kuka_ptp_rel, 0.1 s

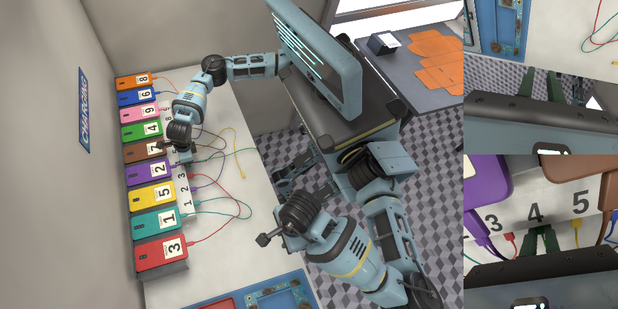R joints 112 21 -90 78 87 -87 58, 576 -98 889, 0 1 -100, -1 -100 -1, 15. L joints 137 72 -81 124 111 -110 54, 370 343 1092, 1 2 -100, -2 -100 -2, 23. Torso joints 406. Base. Camera 565 494 1857, -15 -51 -85, -96 29 0

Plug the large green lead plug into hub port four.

R: PTP_REL {A1 0.04, A2 0.04, A3 0.02, A4 0.17, A5 0.02, A6 -0.05, A7 0.12}
R: GRIP(0.0)
